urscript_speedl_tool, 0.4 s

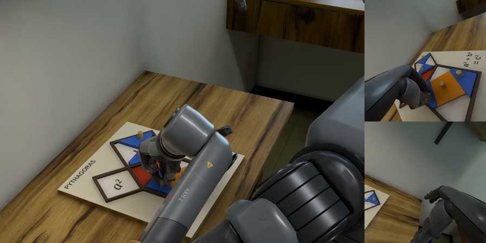R 86 460 1169, 0 100 0, -78 0 63, 96, tips 17 -13 122, 29 106 124, 6 107 125, -18 107 121. L -35 737 879, 0 100 2, 55 2 -83, 2, tips 17 -38 123, 24 -54 124, 6 -59 124, -13 -42 57. Camera 1582, 0 56 83, 100 0 0

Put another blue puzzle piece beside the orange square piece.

speedl(in_tool([0.000, 0.000, 0.000, 0.00, 0.00, 0.00]), a=5) # right
rq_move(0) # right
set_thumb([0.000, 0.000, 0.000]) # right
set_index([0.000, 0.000, 0.000]) # right
set_middle([0.000, 0.000, 0.000]) # right
set_ring([0.000, 0.000, 0.000]) # right
speedl(in_tool([-0.003, 0.000, 0.004, 0.00, 0.00, 0.00]), a=5) # left
rq_move(238) # left
set_thumb([-0.004, 0.025, 0.007]) # left
set_index([0.000, -0.018, 0.003]) # left
set_middle([0.000, -0.018, 0.005]) # left
set_ring([0.000, 0.000, 0.000]) # left
